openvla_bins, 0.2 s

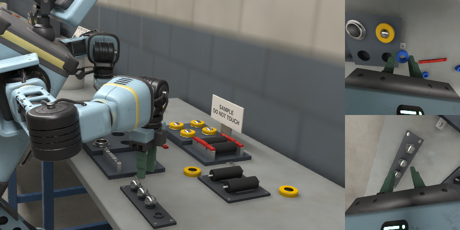R -68 141 1192, -7 96 28, 40 -23 89, 42. L -250 -15 1645, -7 96 27, -31 -28 91, 32. Base. Camera 564, 6 -96 -28

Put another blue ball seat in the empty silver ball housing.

135 140 107 127 128 129 96 134 141 87 128 128 128 0 128 128 128
